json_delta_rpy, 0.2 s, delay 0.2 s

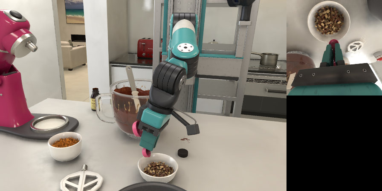R 852 -120 101, 5 -25 -97, 98 -16 10, 9. Camera 1377 -13 418, -92 -22 -32, -23 97 1

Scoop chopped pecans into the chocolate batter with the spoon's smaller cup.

{"arm": {"grip": 0.00}}
